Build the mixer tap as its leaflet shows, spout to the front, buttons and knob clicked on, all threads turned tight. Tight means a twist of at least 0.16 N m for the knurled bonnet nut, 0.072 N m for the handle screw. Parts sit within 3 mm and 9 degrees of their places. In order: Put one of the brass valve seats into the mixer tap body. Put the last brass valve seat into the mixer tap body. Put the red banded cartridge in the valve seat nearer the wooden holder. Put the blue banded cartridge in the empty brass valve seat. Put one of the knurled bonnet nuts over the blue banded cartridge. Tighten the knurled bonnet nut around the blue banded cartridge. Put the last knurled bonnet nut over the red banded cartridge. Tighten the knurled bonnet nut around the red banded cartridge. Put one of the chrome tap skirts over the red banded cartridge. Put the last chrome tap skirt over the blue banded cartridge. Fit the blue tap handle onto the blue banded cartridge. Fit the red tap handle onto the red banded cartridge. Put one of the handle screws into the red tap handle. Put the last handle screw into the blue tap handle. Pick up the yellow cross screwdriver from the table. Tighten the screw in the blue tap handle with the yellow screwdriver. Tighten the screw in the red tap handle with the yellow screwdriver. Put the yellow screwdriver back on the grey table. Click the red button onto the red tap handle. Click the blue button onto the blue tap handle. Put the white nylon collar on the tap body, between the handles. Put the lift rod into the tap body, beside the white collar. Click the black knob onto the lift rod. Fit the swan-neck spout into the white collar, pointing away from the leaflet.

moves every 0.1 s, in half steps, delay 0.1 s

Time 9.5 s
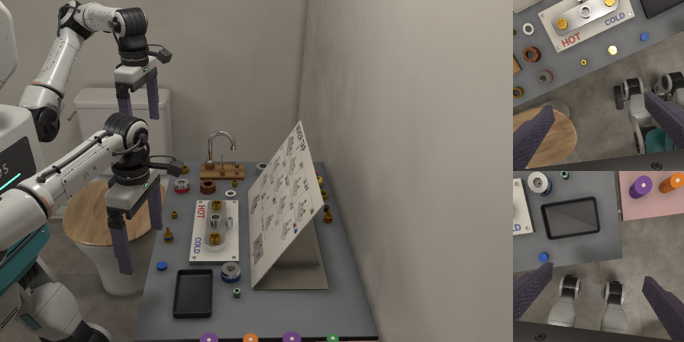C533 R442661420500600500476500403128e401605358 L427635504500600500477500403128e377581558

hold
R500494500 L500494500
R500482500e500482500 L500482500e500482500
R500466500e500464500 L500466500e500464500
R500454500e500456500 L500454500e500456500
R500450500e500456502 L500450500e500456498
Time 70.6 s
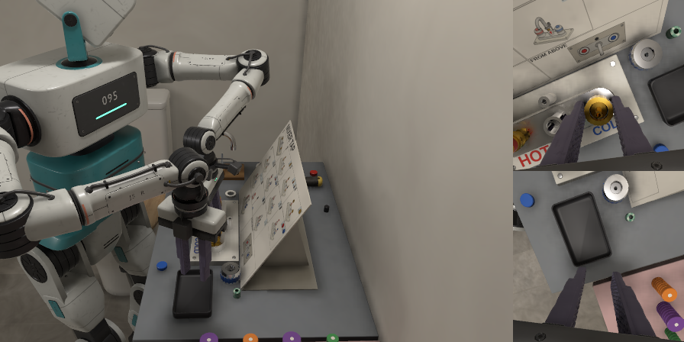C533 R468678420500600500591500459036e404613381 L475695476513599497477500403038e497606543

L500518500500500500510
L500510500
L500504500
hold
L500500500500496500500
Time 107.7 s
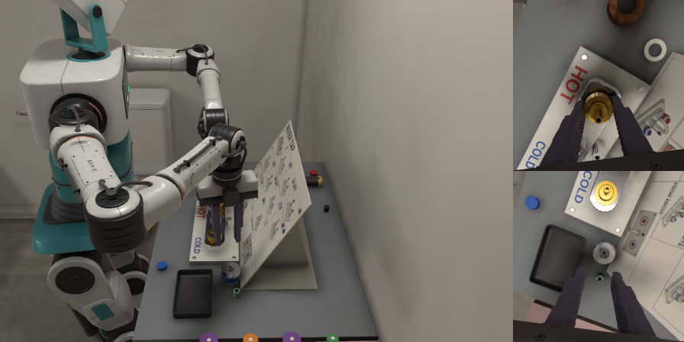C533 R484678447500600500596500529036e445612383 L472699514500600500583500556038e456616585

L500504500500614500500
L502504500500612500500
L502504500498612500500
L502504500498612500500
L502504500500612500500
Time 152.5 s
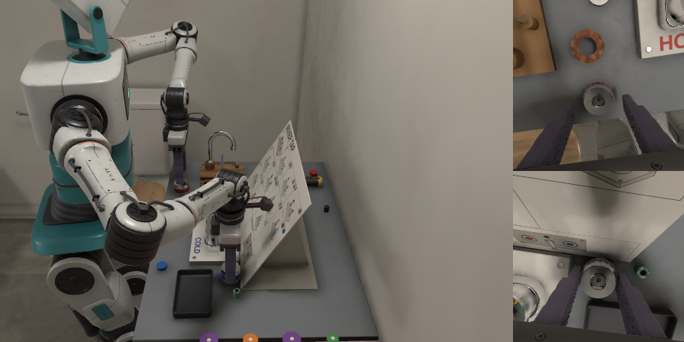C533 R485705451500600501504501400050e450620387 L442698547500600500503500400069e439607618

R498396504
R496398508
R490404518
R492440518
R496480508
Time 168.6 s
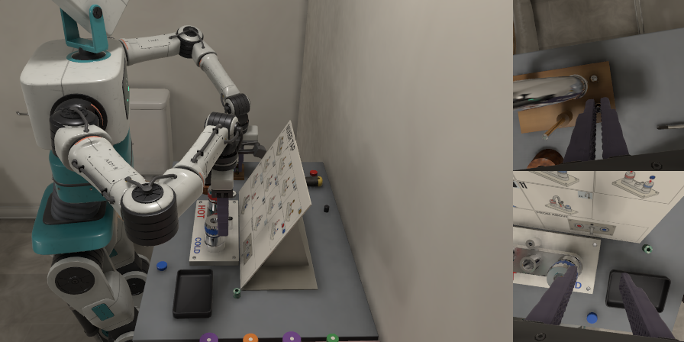C533 R480678462500600500504500400061e456614391 L486705571499598521600500503008e444609612

L494462474498518500500
L490460454500532500500
L488454434502544500500
L484452420500552500500
L482452414500556502500
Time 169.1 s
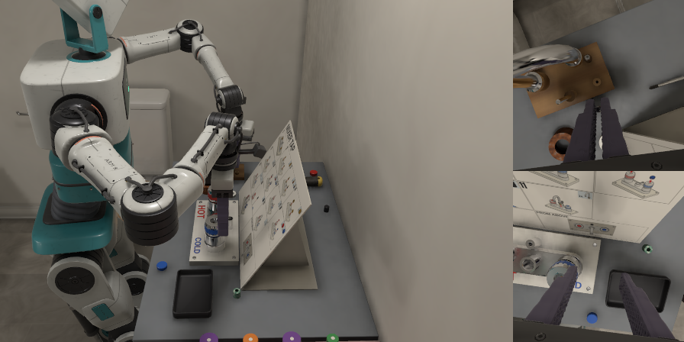C533 R480678462500600500504500400061e456614391 L484694560506598520597500476008e445603609

L480454414500558502500e520468452
L482458410500560500500
L482460408500560500500
L480464406498560500500
L480468408498560500500
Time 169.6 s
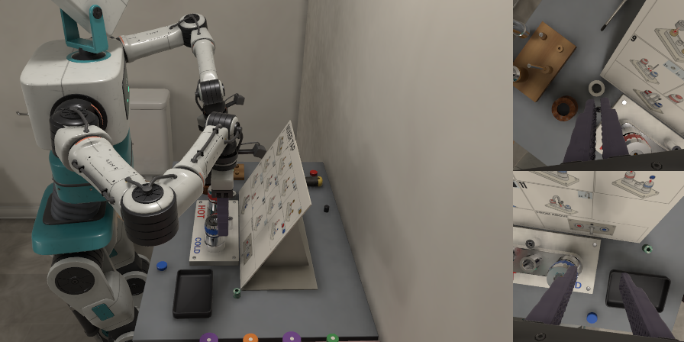C533 R480678462500600500504500400061e456614391 L478682535515598515569500428008e451596597

L480478414500558500500
L482488422500552500500
L488504444498536502500
L494516470498520502500
L498514488
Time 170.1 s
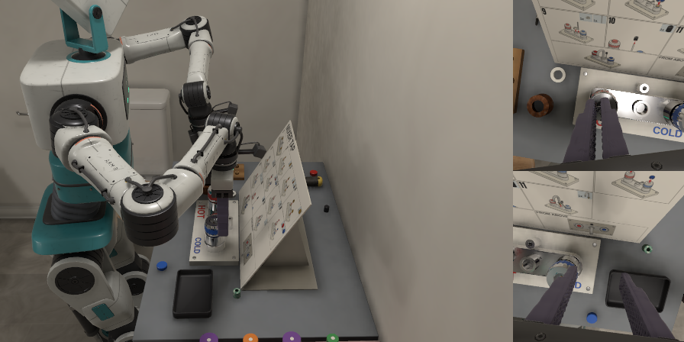C533 R480678462500600500504500400061e456614391 L474679515519598507531500405008e454594584

hold
hold
hold
L498510500
L498520500
L498524500
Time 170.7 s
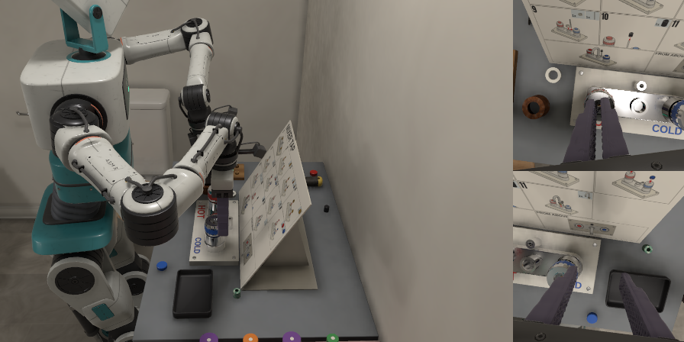C533 R480678462500600500504500400061e456614391 L474681515519598506529500404008e455596583

L498520500
L500512500500500498500
hold
hold
hold
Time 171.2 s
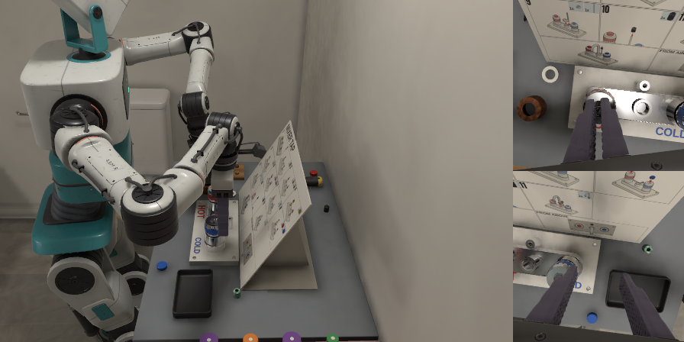C533 R480678462500600500504500400061e456614391 L473685515520598506529500404008e455598583

L500500500500500500511
hold
hold
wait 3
L500492500
L498478504500500502500
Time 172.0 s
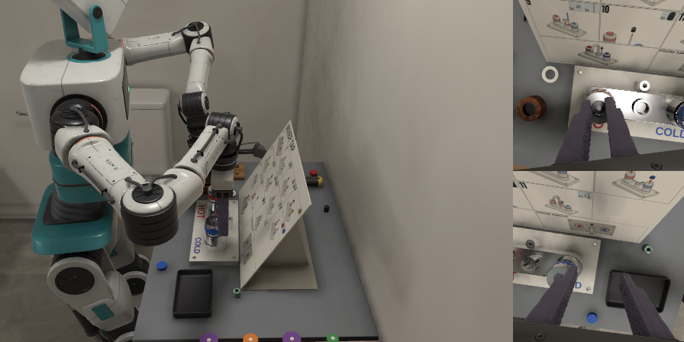C533 R480678462500600500504500400061e456614391 L473685515520598506529500404019e455598583

L492472518500500504511
L486476542498500508500
L476482566496500512500
L470486584494500516500
L466492588494500518500e456496596
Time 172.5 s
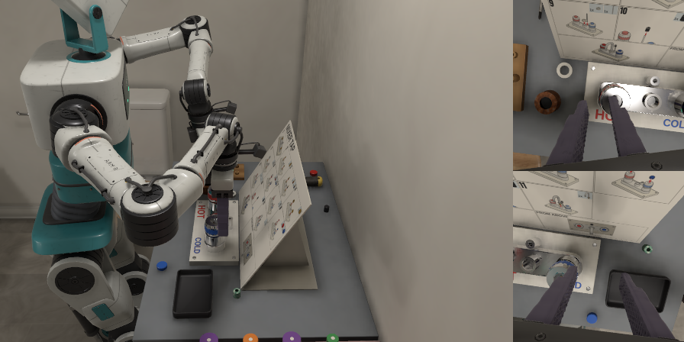C533 R481678462500600500504500400061e456614391 L470679523515599504529500404030e452595593

L468496584496500518500e454500586
L474498572498500514500
L480500552498500510500
L488500530500500506500
L494500512
